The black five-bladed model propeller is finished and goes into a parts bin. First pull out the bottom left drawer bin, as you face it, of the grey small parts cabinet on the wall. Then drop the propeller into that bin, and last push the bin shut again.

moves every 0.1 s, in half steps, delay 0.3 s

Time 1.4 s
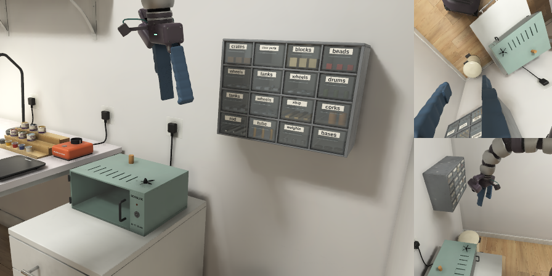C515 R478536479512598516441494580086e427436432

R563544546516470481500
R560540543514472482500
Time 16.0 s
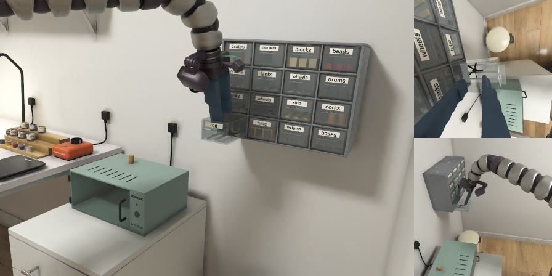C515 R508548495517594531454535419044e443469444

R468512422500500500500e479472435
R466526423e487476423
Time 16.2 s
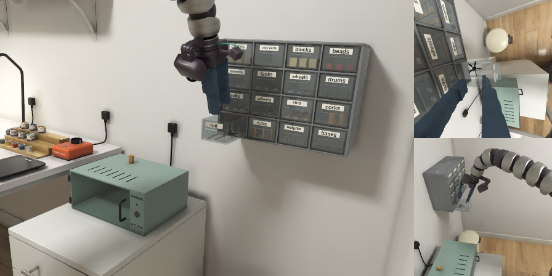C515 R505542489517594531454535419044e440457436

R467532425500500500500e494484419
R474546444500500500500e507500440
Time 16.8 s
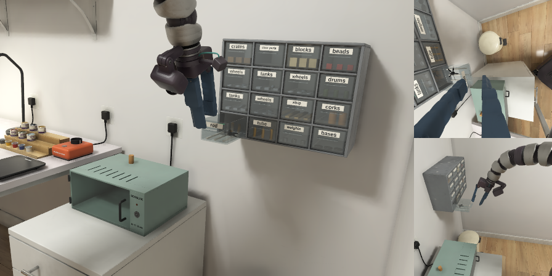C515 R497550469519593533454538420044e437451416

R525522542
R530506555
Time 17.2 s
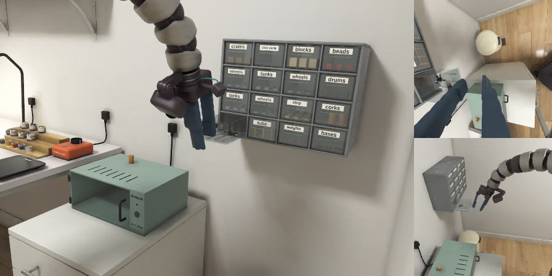C515 R498563470518593532454537419043e440460420

R535498562
R532498556e511562550
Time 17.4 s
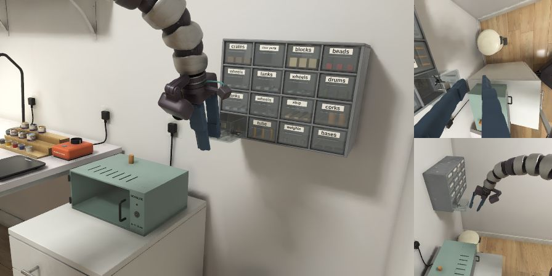C515 R501564476518593532453536419043e441464427

R529498553503500497500e514566542
R523498543e515560528
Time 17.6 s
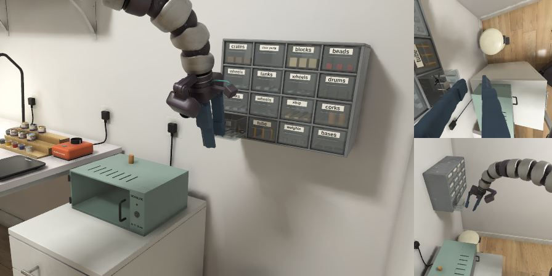C515 R506564485517593531453536419043e443472438

R515498528
R508498516
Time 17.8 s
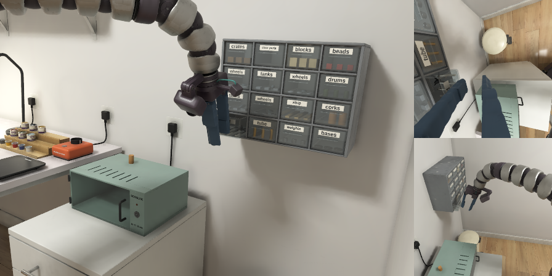C515 R509564490518593531453536419043e444476441

hold
hold
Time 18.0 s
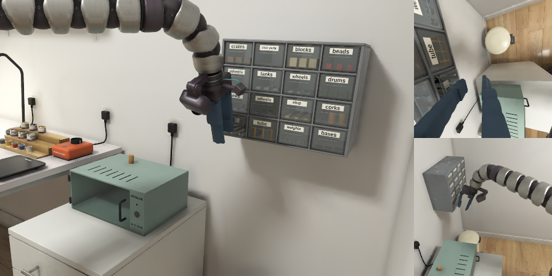C515 R512565496518593531454536419044e446485446

R495496493
R486488469
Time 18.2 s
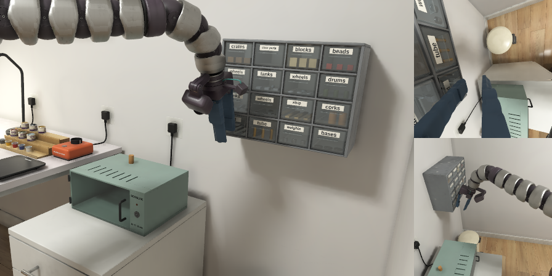C515 R513564497519593532454537419043e446486446

R474482444500500500524
R465472432e473430457
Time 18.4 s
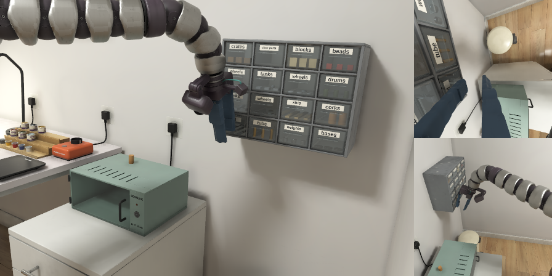C515 R513564497519593532454537420043e446485446

R462472429e472438451
R459472428498502501540
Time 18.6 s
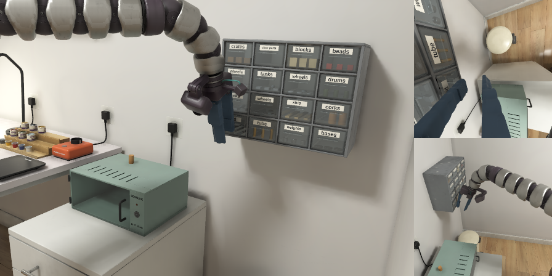C515 R511564494519593533454538420044e443477442

R461470427496502501532
R465470428496500501539
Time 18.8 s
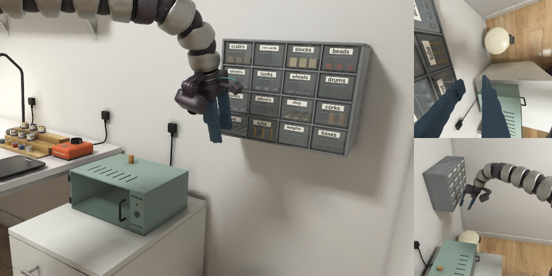C515 R508562488519592533454538420057e441473439

R466476434
R472478444e500460434
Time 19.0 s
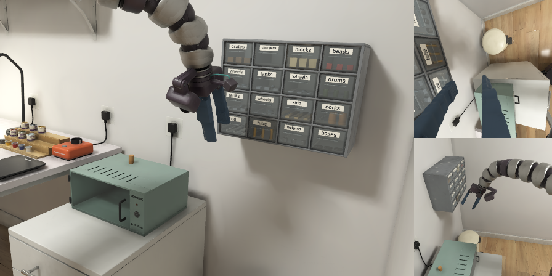C515 R503560481519592534454539420077e438466432

R485484461e506470455
R493490477
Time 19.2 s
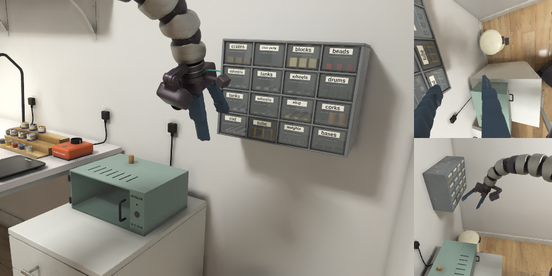C515 R498556472519592533454538420116e435458419

hold
R499496496
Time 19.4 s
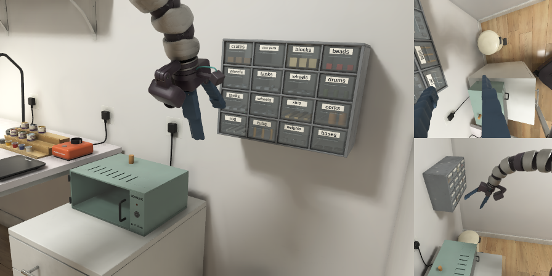C515 R495554467519592533454538420116e436454413

hold
hold
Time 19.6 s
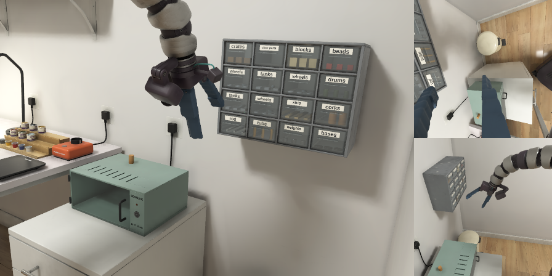C515 R495554466519593533454538420116e436454413

hold
hold
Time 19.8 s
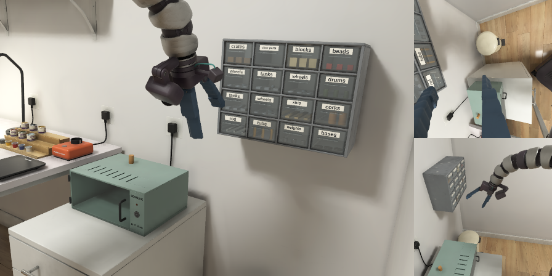C515 R495554466519593532454537420116e436454413

R499498498
hold
R497496499
hold
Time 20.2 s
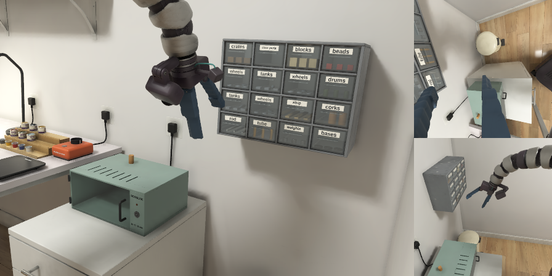C515 R495554466518593532454537420116e436454413

hold
hold
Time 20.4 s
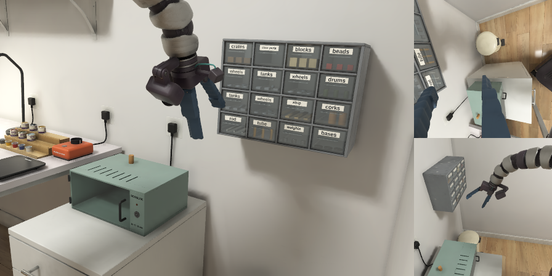C515 R495554466518593532454537419116e436454413

hold
hold
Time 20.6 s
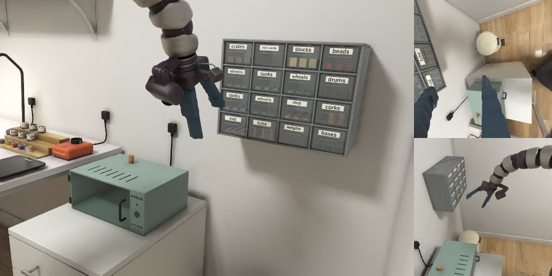C515 R495554466518593532454537419116e436454413

hold
hold
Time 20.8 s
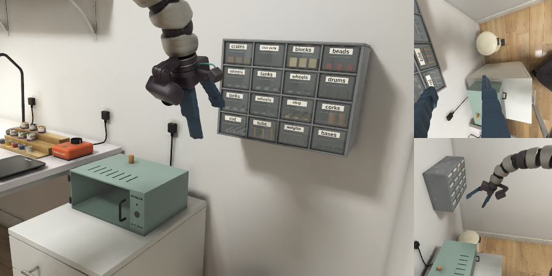C515 R495554466518593532454537419116e436454413

hold
hold
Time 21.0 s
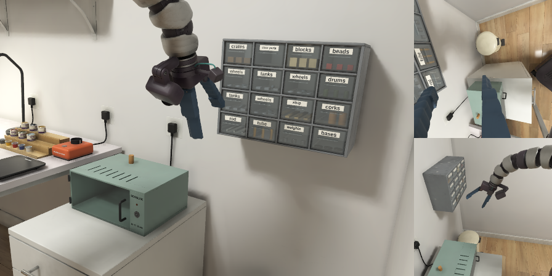C515 R495554466518593532454537419116e436454413

done
